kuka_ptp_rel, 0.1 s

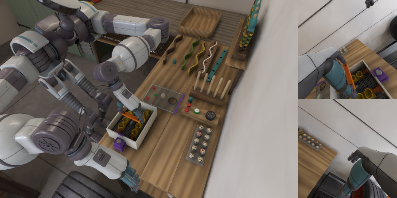R joints 134 74 -83 100 -100 75 -154, 750 -484 284, -1 -1 -100, 100 0 -1, 119, tips 21 -14 152, 30 130 154, 6 130 155. L joints 126 10 -86 111 57 -98 95, 633 -206 166, 1 0 -100, -100 3 -1, 72, tips 21 5 154, 21 -119 155, 9 -56 79. Torso joints 352. Base. Camera 930 -586 880, -29 56 -78, 90 44 -2

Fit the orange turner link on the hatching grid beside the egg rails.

L: PTP_REL {A1 -0.84, A2 -1.51, A3 -1.18, A4 -0.71, A5 -1.14, A6 0.27, A7 1.62}
L: GRIP(56.1)
